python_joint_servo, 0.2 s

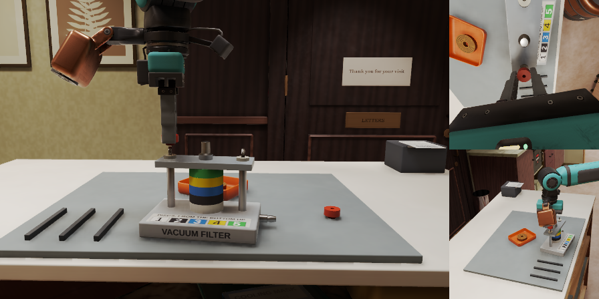R joints -1 10 81 0 88 -65, 763 17 156, 0 0 -100, -92 40 0, 25. Base. Camera 219 211 231, 87 -47 -17, -47 -88 0
arm.servo_j([-0.025, 0.178, 1.418, 0.001, 1.544, -1.136])
arm.gripper.move(0.025)
base.move(0.000, 0.000, 0.000)

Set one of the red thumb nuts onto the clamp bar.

arm.servo_j([-0.025, 0.177, 1.430, 0.001, 1.532, -1.136])
arm.gripper.move(0.000)
